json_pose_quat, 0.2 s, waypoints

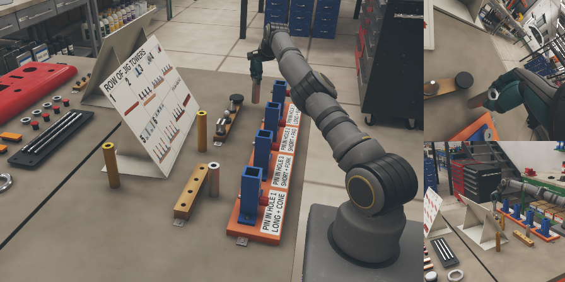R 401 -566 998, 0 0 -100, 50 -87 0, 20, tips 12 21 104, 18 54 105, 3 54 105. Base. Camera 220 636 1521, 23 -81 -54, -96 -27 0
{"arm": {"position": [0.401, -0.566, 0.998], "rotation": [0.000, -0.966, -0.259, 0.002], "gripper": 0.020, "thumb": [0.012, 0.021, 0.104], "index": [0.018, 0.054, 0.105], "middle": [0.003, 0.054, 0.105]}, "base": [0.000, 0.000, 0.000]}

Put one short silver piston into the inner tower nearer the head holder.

{"arm": {"position": [0.401, -0.566, 0.999], "gripper": 0.006, "thumb": [0.015, 0.045, 0.096], "index": [0.017, 0.038, 0.100], "middle": [0.004, 0.046, 0.102]}}
